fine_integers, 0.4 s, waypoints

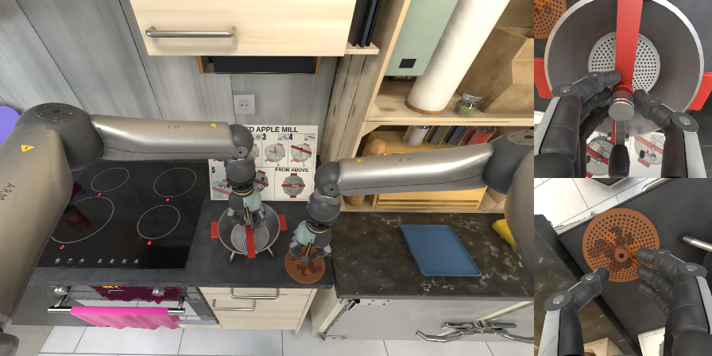R 465 -125 50, 1 3 -100, 34 94 3, 33, tips 0 -26 145, 23 24 147, 0 24 147, -23 24 147. L 546 59 98, 0 -3 -100, -13 99 -3, 24, tips 0 21 144, 23 -12 146, 0 -21 147, -23 -13 146. Base. Camera 138 -1 699, 71 0 -71, 0 -100 0
46499,-12544,4995,5423,30937,553,3263,0,-2599,14527,2303,2435,14654,0,2434,14673,-2303,2438,14662,54594,5857,9789,1983,-31317,441,2438,0,2073,14420,2303,-1233,14568,0,-2135,14651,-2303,-1312,14604,0,0,0

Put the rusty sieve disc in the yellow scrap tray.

46671,-12677,3678,5424,30934,561,3233,0,-2556,14517,2303,2449,14649,0,2369,14676,-2303,2451,14656,54623,5839,9780,1989,-31323,430,868,0,1104,14074,2303,-790,14435,0,-1376,14419,-2303,-758,14414,-2,-9,-2
